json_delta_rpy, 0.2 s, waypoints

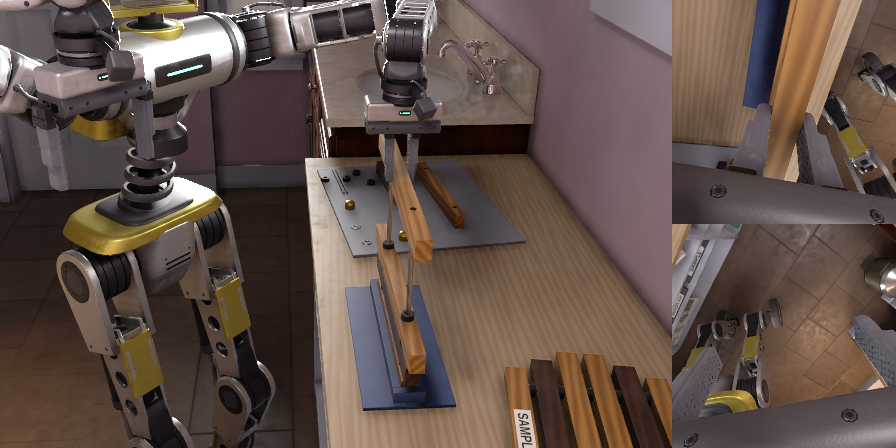R 336 -322 437, 0 0 -100, 0 -100 0, 110. L 450 131 305, 0 0 -100, -74 -67 0, 22. Base. Camera 1054 -799 778, -55 70 -46, 78 62 1

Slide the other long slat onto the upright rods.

{"right": {"position": {"x": -0.4, "y": 0.8, "z": -0.1}}, "left": {"position": {"x": 1.2, "y": -1.6, "z": -4.0}, "rotation": {"roll": 0.0, "pitch": 0.1, "yaw": 0.5}, "grip": 0.15}, "base": {"forward": -0.4, "left": 0.0, "turn_left": 0.0}}
